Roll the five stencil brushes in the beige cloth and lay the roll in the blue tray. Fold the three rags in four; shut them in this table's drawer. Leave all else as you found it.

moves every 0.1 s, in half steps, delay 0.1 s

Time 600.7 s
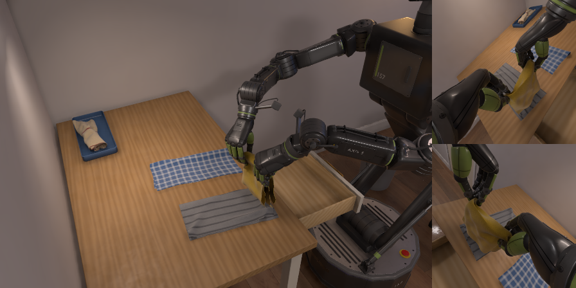C537 R519689473517598487437500422000t518541622i521557625m503547626r487547622l473549609e560650564 L530682447501598520600500496000t514460624i523446627m504454623r488453621l473451609e628647422

hold
hold
hold
hold
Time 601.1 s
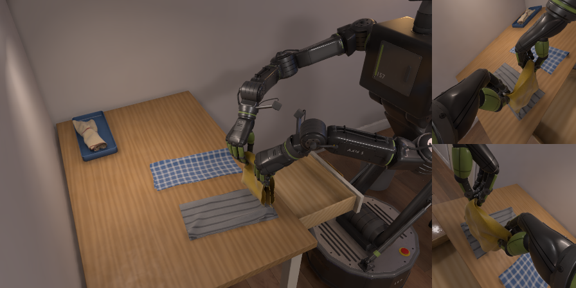C537 R519690472517598488437501422000t518541622i521557625m503547626r487547622l473549609e560650567 L531683446501598521600499496000t514460624i523446627m504454623r488453621l473451609e629647424

L506492509
hold
hold
hold
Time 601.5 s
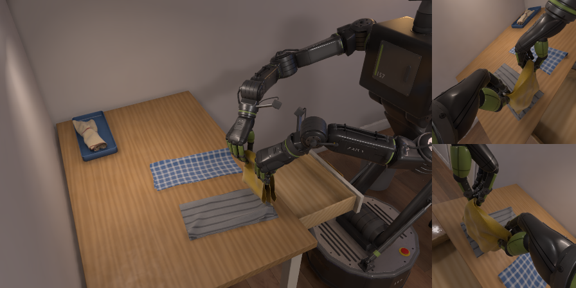C537 R519689474517598487437501422000t518541622i521557625m503547626r487547622l473549609e560650567 L531682448501598521600500496000t514460624i523446627m504454623r488453621l473451609e629647424

hold
hold
hold
hold
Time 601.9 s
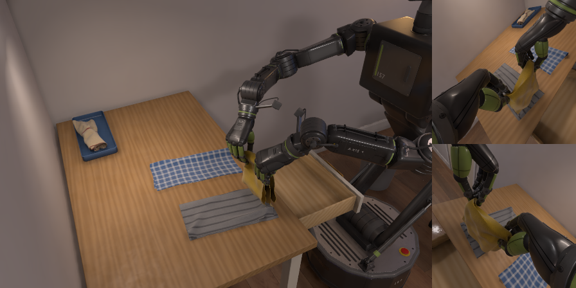C537 R519689473517598487437501422000t518541622i521557625m503547626r487547622l473549609e560650567 L531682447501598521600500496000t514460624i523446627m504454623r488453621l473451609e629647424

hold
hold
hold
hold
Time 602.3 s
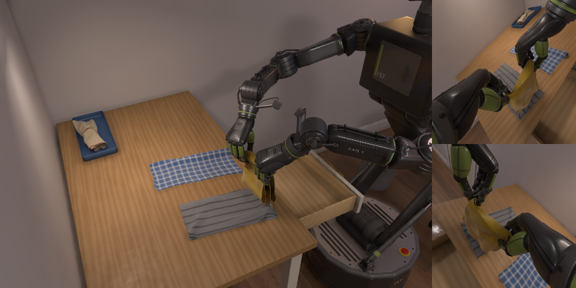C537 R519689473517598487437501422000t518541622i521557625m503547626r487547622l473549609e560650567 L531682447501598521600500496000t514460624i523446627m504454623r488453621l473451609e629647424

hold
R514498508 L514498509
R527498515 L527498515
R536498520499500503500 L538498520499500503500
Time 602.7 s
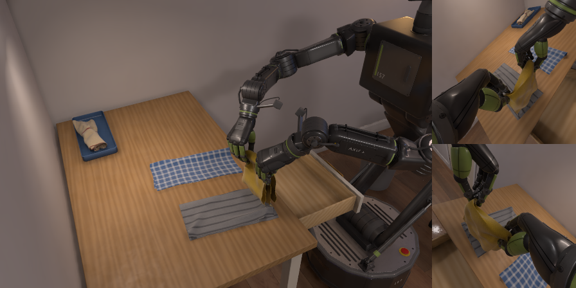C537 R522689474517598487437501422000t518541622i521557625m503547626r487547622l473549609e560651570 L533683449501598521600499496000t514460624i523446627m504454623r488453621l473451609e631648423

R541498523 L539496523
R546498525497500503500 L544498526499502503500
R546498525497500503500 L545500527498502505500
R546498525497500503500 L545500527498500505500
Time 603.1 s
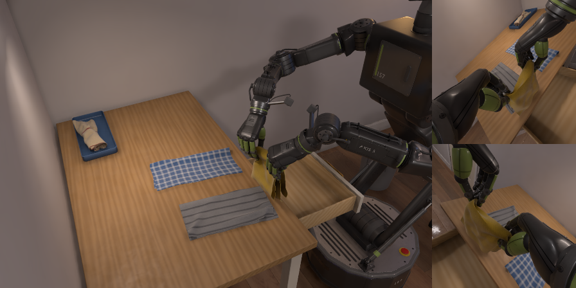C537 R530689479514598486437498422000t518541622i521557625m503547626r487547622l473549609e560653576 L541683453499598520600502495000t514460624i523446627m504454623r488453621l473451609e636650419

R544498524497500503500 L544500526500500504500
R541498523497500503500 L542502524500500504500
R538500520497500503500 L537502522500500504500
R533504517495500504500 L531506518500500504500
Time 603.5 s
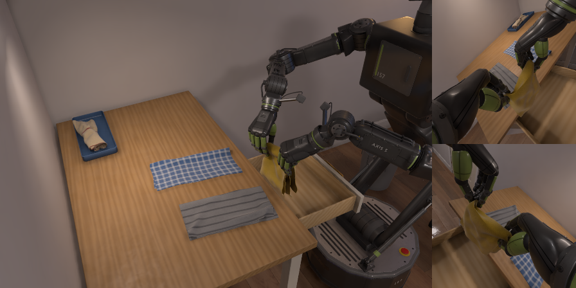C537 R539689484511598483437494423000t518541622i521557625m503547626r487547622l473549609e562656586 L551683459495598519600506495000t514460624i523446627m504454623r488453621l473451609e645654415

R527508515496500506500 L525512516498500507500
R525520516496500506500e508512527 L525520516499500509500
R525530516494498507500 L524530517499502509500
R523540515492500507500 L522540513499500509500e529522497
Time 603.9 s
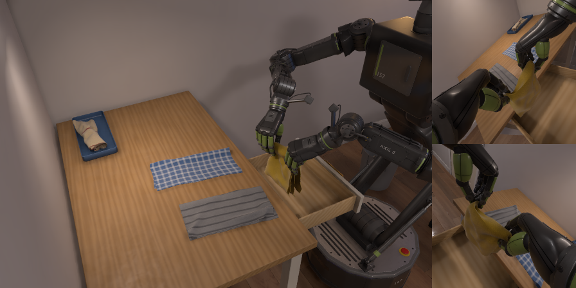C537 R544693487507598480437489423000t518541622i521557625m503547626r487547622l473549609e563658590 L555687462490598519599511495000t514460624i523446627m504454623r488453621l473451609e649656414

R520544514492500507500 L520544512500500511500e532524498
R518546512492500507500 L517546511500500511500e530528501
R515548511492500507500 L514548509500500511500e527530504
R510548509494500507500 L509546507500500511500
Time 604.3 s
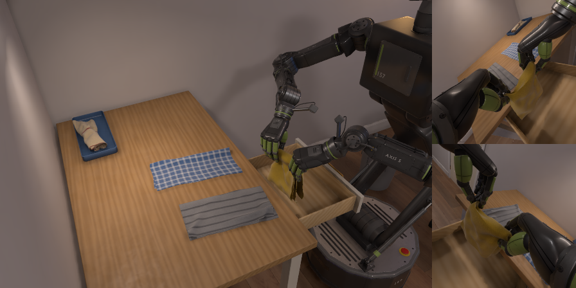C537 R548704489501596474438480424000t518541622i521557625m503547626r487547622l473549609e569666598 L559698465482596519598520495000t514460623i523446627m504454623r488453621l473451609e657663414

R507546506494500507500 L507544506499500509500
R504546505494500507500 L505546502499498509500
R504550505494500507500 L503548503497498510500
R503550503494500507500 L503548501497500510500
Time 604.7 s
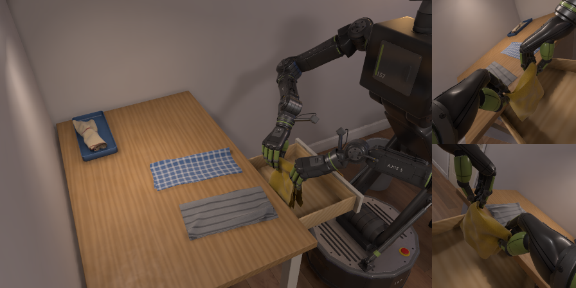C537 R548713490497595470439475425000t518541622i521557625m503547626r487547622l473549609e572671599 L560707465476595518597525495000t514460623i523446627m504454623r488453621l473451609e661668415

R503548503494500507500 L503548501498500507500
R503538503 L503538501500500506500
R503528501497502503500 L503528501500498504500
R501512502 L503514501
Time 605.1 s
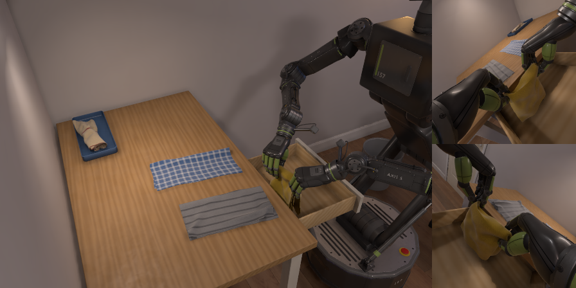C537 R549722490494594467440470426000t518541622i521557625m503547626r487547622l473549609e577677600 L560716466471594518595530495000t514460623i523446627m504454623r488453621l473451609e664674418

R503502501
R501498502
hold
hold
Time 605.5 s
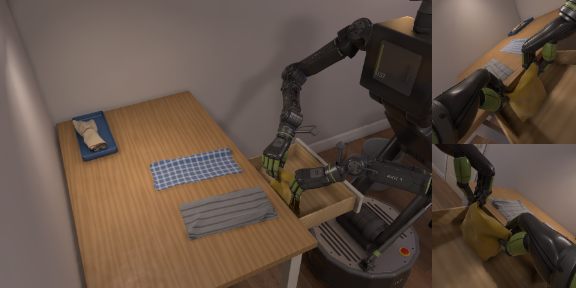C537 R549724490493594466440469426000t518541622i521557625m503547626r487547622l473549609e578679600 L560718466471594517595531495000t514460623i523446627m504454623r488453621l473451609e665675419

hold
hold
L500498500
L497498499
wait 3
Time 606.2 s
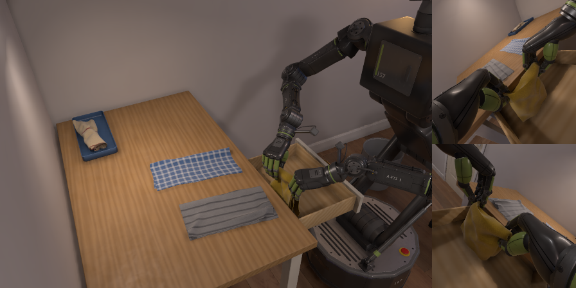C537 R549724490493594466440469426000t518541622i521557625m503547626r487547622l473549609e578679600 L559718465471594517595531495000t514460623i523446627m504454623r488453621l473451609e664675419

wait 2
L503498501
hold
R508496503502500499500 L508496503
R514496508503498497500 L514496508501502497500
R521494509505498496500 L521494511502502493500
R524494512504500494500 L524494512501500491500
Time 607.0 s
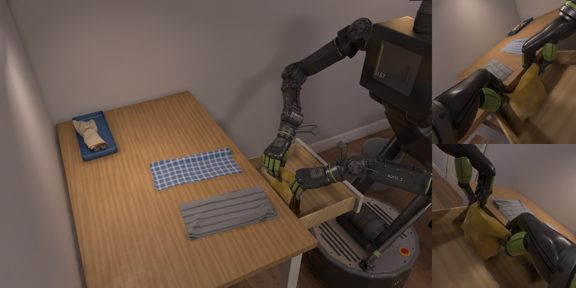C537 R550723491495594468440471425000t518541622i521557625m503547626r487547622l473549609e578678601 L561718466472594518595529495000t514460623i523446627m504454623r488453621l473451609e665674418

R528494512506500493500 L529494514501500491500
R529494514506500493500e493488509 L532494515501502491500
R534492515505498492500e493488509 L534494517503502490500
R534492517507498491500 L534492517503500490500
